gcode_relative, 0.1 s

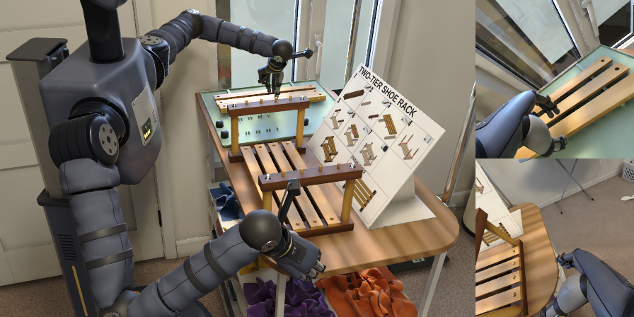R 481 -203 84, -19 73 -65, 89 -15 -43, 96, tips 15 -12 123, 21 106 124, 4 106 125, -13 107 122, -28 104 102. L 394 609 65, 0 0 -100, 37 -93 0, 40, tips 15 -19 125, 24 -74 126, 6 -74 125, -10 -40 66, -22 -39 59. Base. Camera 459 -968 806, -10 83 -55, 99 12 -1

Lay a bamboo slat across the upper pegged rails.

T2 G91 G1 X0.8 Y-0.6 Z-7.1 A0.0 B0.0 C0.0 S39.8
